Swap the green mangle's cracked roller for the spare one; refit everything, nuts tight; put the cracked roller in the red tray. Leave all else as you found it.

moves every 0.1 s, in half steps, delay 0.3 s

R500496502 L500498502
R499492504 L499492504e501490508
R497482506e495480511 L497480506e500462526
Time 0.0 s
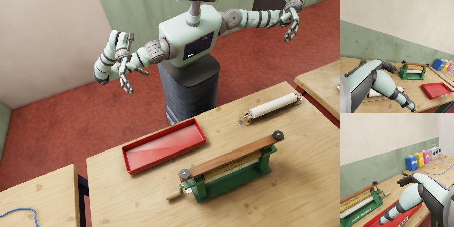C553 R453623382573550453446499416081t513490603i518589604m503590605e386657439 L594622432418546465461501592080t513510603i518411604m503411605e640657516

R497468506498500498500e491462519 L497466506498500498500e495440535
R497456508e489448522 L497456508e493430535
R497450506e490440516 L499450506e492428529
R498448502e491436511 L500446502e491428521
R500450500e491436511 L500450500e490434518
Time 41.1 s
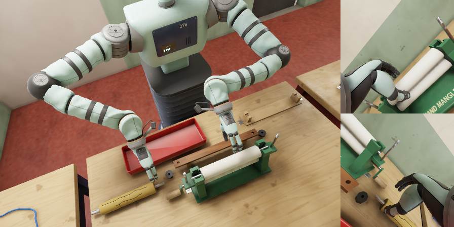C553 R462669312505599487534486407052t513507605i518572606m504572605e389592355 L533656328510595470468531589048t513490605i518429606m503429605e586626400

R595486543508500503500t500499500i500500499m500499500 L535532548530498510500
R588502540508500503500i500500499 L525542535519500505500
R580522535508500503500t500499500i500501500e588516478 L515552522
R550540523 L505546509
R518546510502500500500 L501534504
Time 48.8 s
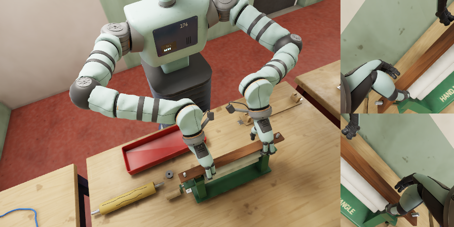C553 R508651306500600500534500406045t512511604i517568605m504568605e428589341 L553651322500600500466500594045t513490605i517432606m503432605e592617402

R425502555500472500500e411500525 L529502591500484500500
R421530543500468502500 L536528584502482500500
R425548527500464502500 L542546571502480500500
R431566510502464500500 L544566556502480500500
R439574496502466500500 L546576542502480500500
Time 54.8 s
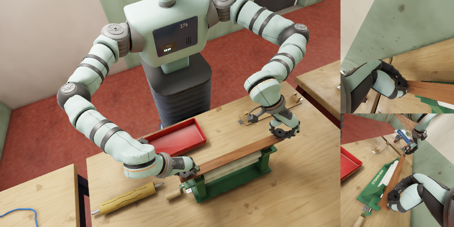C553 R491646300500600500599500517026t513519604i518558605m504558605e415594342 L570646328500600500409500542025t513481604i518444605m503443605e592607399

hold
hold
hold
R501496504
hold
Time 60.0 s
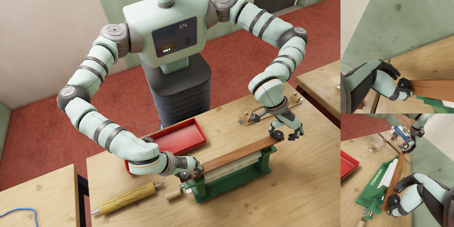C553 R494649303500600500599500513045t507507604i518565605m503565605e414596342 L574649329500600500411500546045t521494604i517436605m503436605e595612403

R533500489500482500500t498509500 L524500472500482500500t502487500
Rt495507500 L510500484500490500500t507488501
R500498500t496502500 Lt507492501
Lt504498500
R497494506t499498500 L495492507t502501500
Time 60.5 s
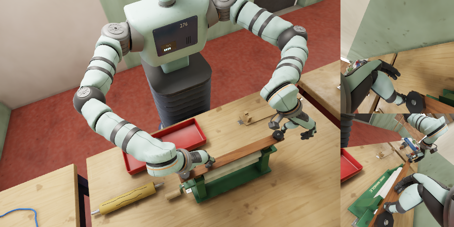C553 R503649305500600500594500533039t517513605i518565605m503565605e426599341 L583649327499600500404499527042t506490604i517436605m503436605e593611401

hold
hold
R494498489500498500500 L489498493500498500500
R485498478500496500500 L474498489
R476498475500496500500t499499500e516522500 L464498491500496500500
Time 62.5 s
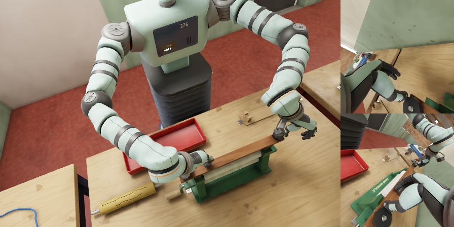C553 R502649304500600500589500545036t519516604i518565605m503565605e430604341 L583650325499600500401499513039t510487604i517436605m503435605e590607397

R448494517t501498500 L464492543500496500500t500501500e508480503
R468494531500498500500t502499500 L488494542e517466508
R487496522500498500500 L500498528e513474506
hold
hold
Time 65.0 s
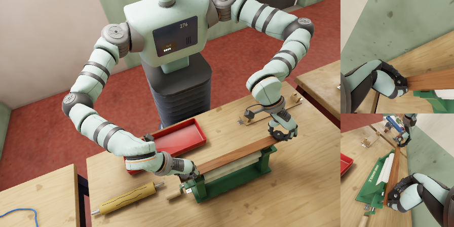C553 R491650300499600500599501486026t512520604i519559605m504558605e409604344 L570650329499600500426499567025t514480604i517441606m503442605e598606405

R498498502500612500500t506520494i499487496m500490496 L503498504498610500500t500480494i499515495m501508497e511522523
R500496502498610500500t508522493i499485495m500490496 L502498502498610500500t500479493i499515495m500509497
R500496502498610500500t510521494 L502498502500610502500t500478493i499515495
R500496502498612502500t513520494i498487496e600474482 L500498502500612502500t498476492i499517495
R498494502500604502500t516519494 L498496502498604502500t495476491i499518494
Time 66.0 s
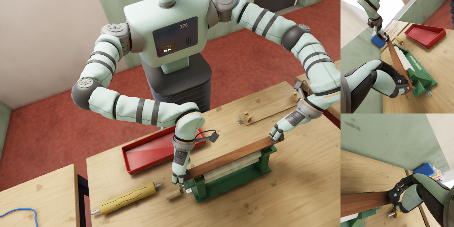C553 R490650299501600500452500412017t501525602i519557604m503554604e430590341 L570650328500600500589500545023t520479604i516441605m502445604e600614409

Rt513499502i499499500m500501500 L497496506500520500500t490488497i501511498m501501500
Rt513499502i499500500m500501500 L497496506500540500500t491488497i501510498
Ri499499500 L497496508500572500500t492485496i501513497
L497498508500592500500
Rt506505499i500497499 L499496504500564500500t492486496i500511497m501504498
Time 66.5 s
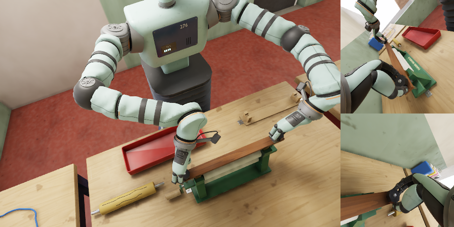C553 R490650300500600499451499413020t500524602i518558605m504556605e431589341 L571650328500600500592500539024t515480604i517441605m503445605e599614407

Rt500509498i500493499m500497499 L498496500500526500500t492487496i499509497m501506497
Rt500515496i500489498m500494498 Lt491487496m501506498
Rt501522492i500485496m501492497 Lt494485495i499511497
Rt502523492 L501496504t497487497i499509498m501504499
Rt501522493i499485496m501491497 Lt499496499i500503499m500501499
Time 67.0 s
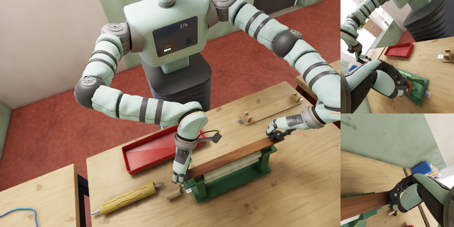C553 R491650300500600499450499413026t508521604i518560605m503558605e432589341 L570650329499600500599501488025t513480604i519442605m503443605e587610395

Rt501520494i499486496 Lt501501500i500499500m500500499
Rt500518495i499487497m500492498 Lt501502500m500499500
Rt499516495i500489497m500494498 Lt500502500i500499500m500498500
Rt500513497i500492498m501495499 Lt500502500i500498500m500497500
Rt502511498i500493499 Lt500505500i500494500m500493500
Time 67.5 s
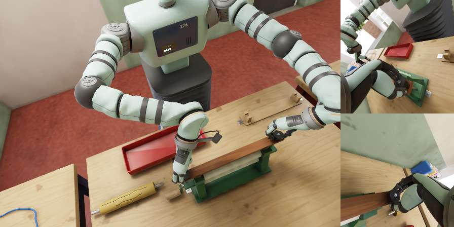C553 R491650300500600499450499414023t506522604i518559605m504557605e432589341 L570650329500600500599500487027t512481604i518441605m503442605e586609395

Rt502509498i499495499m501496499
Rt502508498
Rt502507499i500496499m500497499 Li499499500
L501498504500492500500
Rt501510498i500494499m500496499 L501498504500456500500
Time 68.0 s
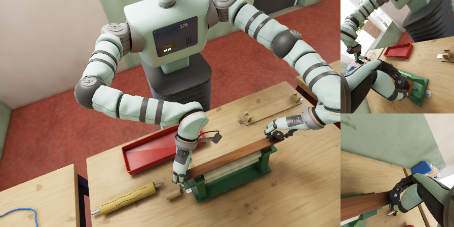C553 R491650300500600499450499414025t507521604i518559606m504557605e432589340 L570650329500600500599500486039t512486604i519435605m503435605e586609395

Rt501512497i499493498 L500498502500418500500
L503496504500402500500
Ri500494499 L501496504498398500500
Rt501511497i500493498m501495498 L498496502498398502500
Rt500513497i500491498m501494498 L498496502498398502500
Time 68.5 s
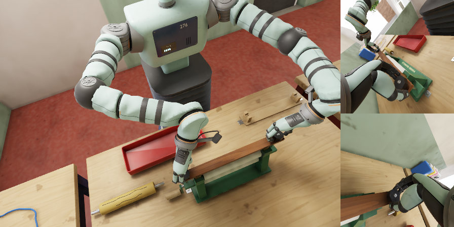C553 R491650300500600499450499413025t507521604i518559605m504557606e432589341 L570650329501600501596499528040t512487604i518434605m503434605e594613403

Rt500512497 L498496502498398502500
Rt500514496 L498496502498400502500
L498496502498400500500
L498498502498398500500
L500496500498398500500
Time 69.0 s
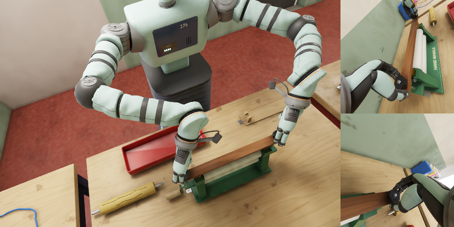C553 R491650300500600499450499413024t507522604i519559605m504558605e432589341 L570650329500600501532499595040t512487604i518434605m503434605e607611418

L500496500500398500500
L500496500500396500500
L498496502500402500500t501497500i500503500m500503500
L498496502500426498500t501495500i500505500m500505500
L500496502502454498500i500505500
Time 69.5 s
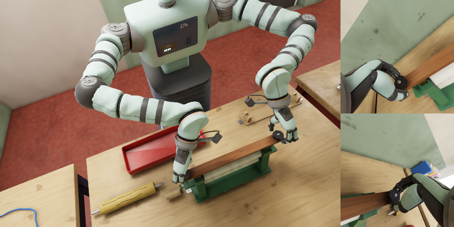C553 R491650300500600499450499414024t506522604i519559605m504558605e432589341 L570650329499600500440500580040t512487604i518434605m503434605e603607410

L500496502502476500500t500496500i500505500m500505500
L501498504500496500500t500496500i500505500m500505500
L501498504500518500500i500501500
L501498504502542500500t500492498i500507498m501502499
L501498504502572500500t502473491i499520494m501509497
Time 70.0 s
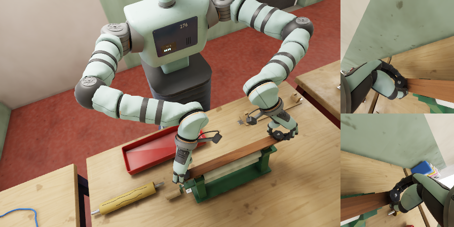C553 R491650300500600499450499413024t506522604i519559605m504557605e432589340 L570650329500600499409500542030t513483604i518440606m503440605e594602400

L500498502500598502500t503460480i499529488m501514494
L501498504498608502500t502458477i499530486m501515493
L500496502498612500500t496462481i500528488m501512495
L496496501500612500500t488468485i500525490m501509496
Rt501512497m500493498 L492494501500614500500t487476490i501521492m501504498
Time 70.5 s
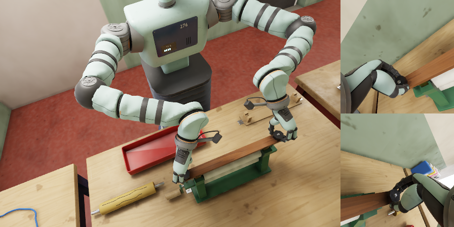C553 R491650300500600499450499414024t506522604i519559605m504558605e432589340 L570650329500600501450499587021t523477603i517442605m503445604e602607409

L488494502500614502500t483486496i503517495m502500500
L484494502500614502500t482494499i504513497m501495501
L488494504500614500500t482501502i502510499
L493494507500608502500t481504503i502507499m501497501
Ri499494499m501495498 L505494503500568502500t484507502i500501499m501499500
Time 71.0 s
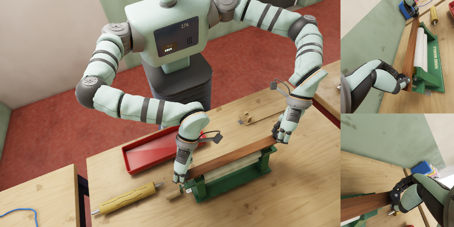C553 R491650300499600499450499414024t505522603i519559605m503558606e432589341 L571650329501600500549499587013t533470601i516440605m502448604e607611418

Rt501512497 L510496501500526502500t485504502i500504499m501503500
Lt485505502i500502500
Rt501510498
Rt501507499i499495499m500496499 Lt493500501i500503500m500503500
R502498502502496500500t500502500i500498500m500499500 L506500497502494500500t498499500i500501500m500501500
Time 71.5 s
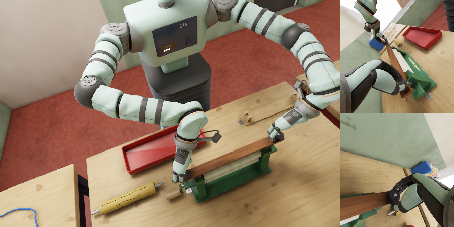C553 R491650300500600499450499413024t507522604i519559606m504558605e432589341 L569649330499600499590501543017t525473603i518445605m504443605e600614409

R502498502502490500500t500499500i500501500m500501500 L506500497502490500500t501499499i500500499m500499499
R502496502500488500500i500501500m500501500 L506498499500488500500t500500499i499499499m500498499
R500490502500490500500t500498500i500502500m500502500 L506492499500488500500t499501500i499498500m500498500
R500464502500494500500t500498500i500502500m500502500 L504466501t498502500i499498500m500498500
R492442501500496500500t501494500i500505500m500506500 L505440505500494500500t498503500i500499500m500497500
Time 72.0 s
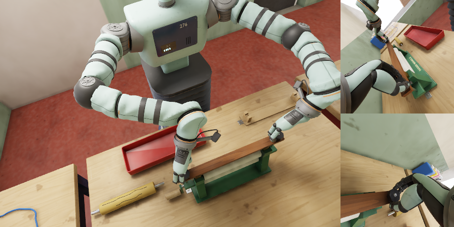C553 R491649300500600500454500411027t507521604i519561606m504559606e431590340 L570649329499600500588501547020t526475603i518443605m504442605e600614409

R458448500498488500500t503490500i499509499m500510499 L511438519496482501500t494510501i500492500m500492500
R421468499494478501500t504491500i499507499m500508499 L519450534490466503500t491506501i500496500m500498500
R398490496492474501500t504494501i499503500 L526468543487452506500t491510501i500493500m500495500
R390508493494472503500 L531484548483444508500t493504501i500498500m500499500
R390518491494470503500t502499500 L535492550483442510500t496509500i500493500m500493499
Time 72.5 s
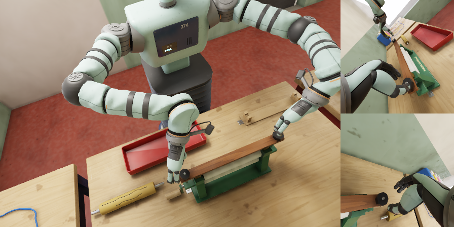C553 R485640299500600499463499407042t508513604i519568605m504567605e424585342 L573639331499600497581503558033t522482604i518436605m504435606e604609413

R394518491492470501500 L537492549483442510500t497502500i500499500m500499500
R394518491492472501500 L537494547483442508500t498507500i500494500m500494500
R392520493494470501500 L535494548483444508500t499502500i500499500m500498500
R396532494492468501500 L533492550483442508500t500505500i500495500m500495500
R407546497490466501500t501497500i500503499m500503500 L533492550483442508500t500502500i500498500m500498500
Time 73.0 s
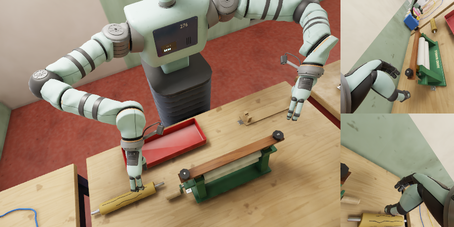C553 R456643296500600491490491401048t512509604i518569606m504570605e393588352 L582635343498598480539520590047t513490604i518431605m504431605e617606439

R432570502488466500500 L532494544483446508500t500504500i500496500m500497500
R459590508485470496500i500503500 L527494537487454506500i500498500m500498500
R479602509485472496500t500497500i500503500m500503500 L517494520492472503500
R491604511487476496500e499556496 L507496507
R499588510492486497500e503556494 L502498502500498500500e500510500
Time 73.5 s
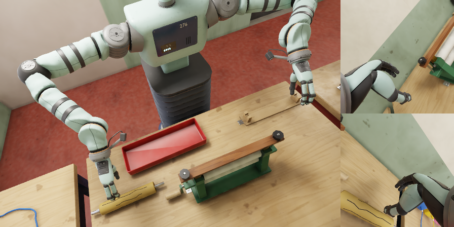C553 R432658294503598482521482404053t513507604i518572605m504572605e374589369 L591634356506593465488536593057t513496604i518425605m504426605e619601458

R501564508
R501532504
R500504502 L500496502
hold
R500496502
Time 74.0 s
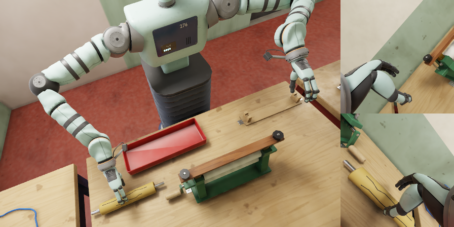C553 R430682296509597476533474409057t513505604i518574605m504575605e373603369 L592634357508593463480538591059t513497604i518425605m504425605e619602461

hold
hold
R500496500
R500496500
hold
hold
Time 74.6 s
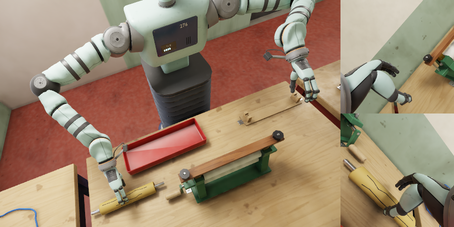C553 R430682295509597476533474409057t513505604i518574605m504575605e373604369 L592634357508593463480538591059t513497604i518425605m504425605e619602461

R501518496m500499500
R503538492t500504500i500496500m500497500
R505542489t500509500i500491500m500492500
R505538491t500512500i500488500m500488500
R501522496t500503500i500498500m500499500
R500504500500500500500t501510499i499495500m500498500
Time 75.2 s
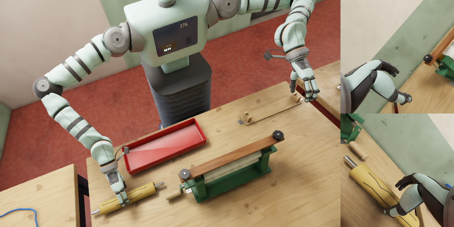C553 R431686294509597476533474409056t513505604i518573605m504574605e375607368 L592634357508593463480538591059t513497604i518425605m504425605e619602461

Rt501520496i499489498m500496499
Rt502527493i499483496m500492498
Rt502525494
R500488500t502527493i500481496m500491498
R500476502i500482496
